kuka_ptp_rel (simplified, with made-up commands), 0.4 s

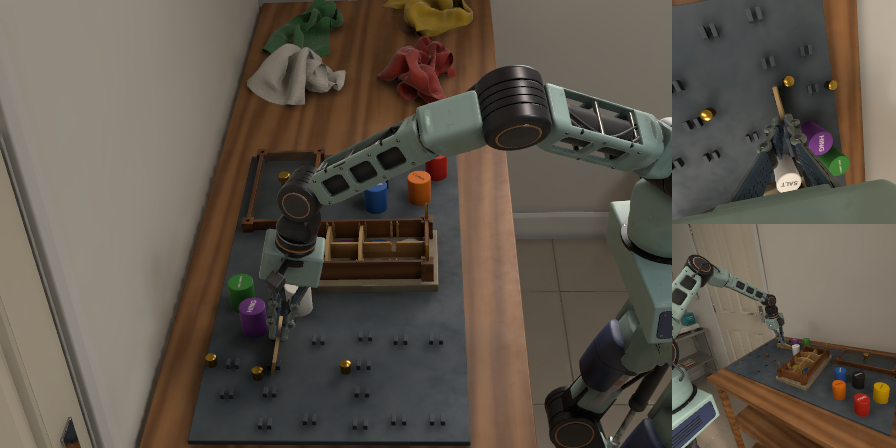R joints -27 54 -37 82 40 43 73, 672 28 67, 23 -3 -97, 97 -10 23, 5. Torso joints 387. Base. Camera 548 1333 1261, 1 -80 -60, -100 4 -7

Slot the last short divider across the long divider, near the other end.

PTP_REL {A1 -0.48, A2 -6.85, A3 -2.47, A4 3.09, A5 -3.17, A6 4.45, A7 -0.67}
GRIP(0.0)
